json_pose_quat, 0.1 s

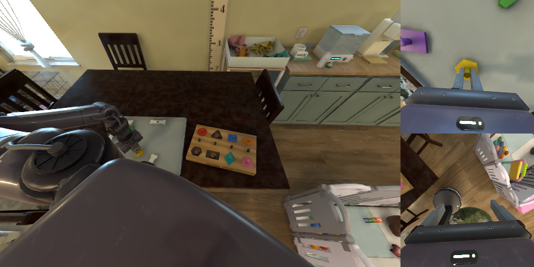R 430 -408 301, 0 0 -100, 0 -100 0, 110. L 196 511 28, 0 0 -100, 100 -3 0, 15. Base. Head 35 55. Camera 113 42 668, 47 33 -82, 57 -82 0
{"right": {"position": [0.430, -0.408, 0.301], "rotation": [0.000, -1.000, 0.000, 0.001], "gripper": 0.110}, "left": {"position": [0.196, 0.511, 0.028], "rotation": [0.001, -0.719, -0.695, 0.000], "gripper": 0.015}, "base": [0.000, 0.000, 0.000], "head": [0.605, 0.960]}

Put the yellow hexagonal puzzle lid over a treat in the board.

{"right": {"position": [0.431, -0.408, 0.301], "rotation": [0.000, -1.000, 0.000, 0.000]}, "left": {"position": [0.196, 0.511, 0.031], "gripper": 0.012}, "head": [0.603, 0.960]}
